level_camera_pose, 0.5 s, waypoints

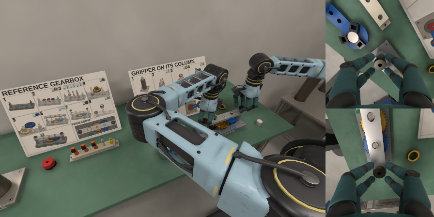R 375 481 551, 1 100 0, -24 0 97, 22, tips 19 -19 131, 19 19 131, -19 19 131, -19 -19 131. L 176 481 469, 0 100 0, 32 0 95, 21, tips 19 19 131, 19 -19 131, -19 -19 131, -19 19 131. Base. Camera 588, -2 66 75, 100 3 0
R594620388501600500476500597022t500500500i500500500m500500500r500500500 L544620367500600500532500595021t500500500i500500500m500500500r500500500 B500500500

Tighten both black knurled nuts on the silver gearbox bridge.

R593620388501600500476500597021 L544620367500600500532500595022
